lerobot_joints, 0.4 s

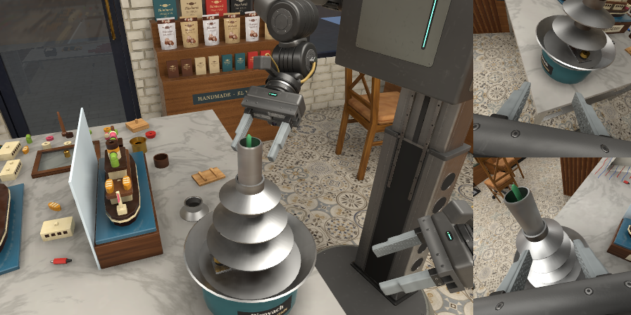R joints 107 0 -116 116 -50 -50 -11, 542 64 293, 71 41 -58, 50 -86 0, 65. L joints 65 79 -108 127 2 -16 -113, 449 315 168, 62 -52 -58, -64 -77 0, 66. Torso joints 822. Base. Camera 833 530 615, -41 -75 -53, -87 49 -2
{"right_j1.pos": 106.9, "right_j2.pos": 0.5, "right_j3.pos": -116.4, "right_j4.pos": 116.2, "right_j5.pos": -50.1, "right_j6.pos": -50.0, "right_j7.pos": -11.4, "right_grip.pos": 59, "left_j1.pos": 64.8, "left_j2.pos": 79.4, "left_j3.pos": -108.0, "left_j4.pos": 126.8, "left_j5.pos": 1.5, "left_j6.pos": -15.6, "left_j7.pos": -113.3, "left_grip.pos": 60, "t1.pos": 822.4, "forward.pos": 0.0, "left.pos": 0.0, "turn_left.pos": 0.0}

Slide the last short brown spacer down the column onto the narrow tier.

{"right_j1.pos": 99.7, "right_j2.pos": 19.9, "right_j3.pos": -122.6, "right_j4.pos": 124.4, "right_j5.pos": -28.9, "right_j6.pos": -57.2, "right_j7.pos": -39.5, "right_grip.pos": 59, "left_j1.pos": 64.8, "left_j2.pos": 79.4, "left_j3.pos": -108.1, "left_j4.pos": 126.8, "left_j5.pos": 1.6, "left_j6.pos": -15.6, "left_j7.pos": -113.3, "left_grip.pos": 60, "t1.pos": 822.8, "forward.pos": 0.0, "left.pos": 0.0, "turn_left.pos": 0.0}
